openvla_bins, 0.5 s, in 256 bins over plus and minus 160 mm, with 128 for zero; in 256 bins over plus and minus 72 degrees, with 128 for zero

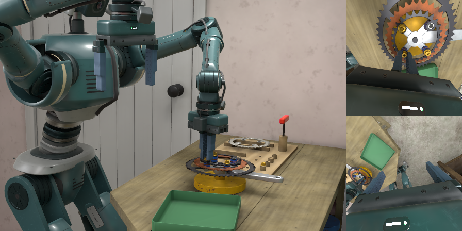R -93 -68 1002, -1 98 21, -75 13 -65, 110. L 95 112 1419, -2 98 20, 73 15 -67, 12. Base. Camera 1339, 1 -98 -20

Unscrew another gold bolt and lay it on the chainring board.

128 128 128 128 128 128 255 128 128 128 128 103 122 63 128 128 128
